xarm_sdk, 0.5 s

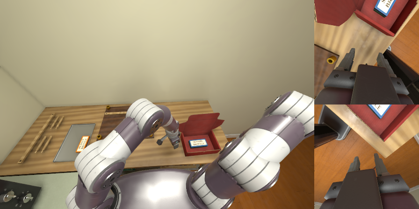R 209 -433 151, 0 0 -100, 77 -64 0, 45. L 336 -141 128, 5 -14 -99, -95 -32 0, 68. Base. Camera 20 -11 848, 67 -6 -74, -9 -100 0
right.set_servo_cartesian([209.2, -432.8, 151.3, 179.9, 0.1, 50.2])
right.set_gripper_position(407)
left.set_servo_cartesian([336.4, -141.2, 128.2, -180.0, -8.7, -71.5])
left.set_gripper_position(619)
base.move(0.0, 0.0, 0.0)

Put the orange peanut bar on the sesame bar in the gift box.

right.set_servo_cartesian([209.4, -432.7, 151.4, 179.8, 0.2, 50.2])
left.set_servo_cartesian([348.7, -6.1, 130.4, -180.1, -4.0, -57.9])
base.move(0.0, 0.1, 0.0)
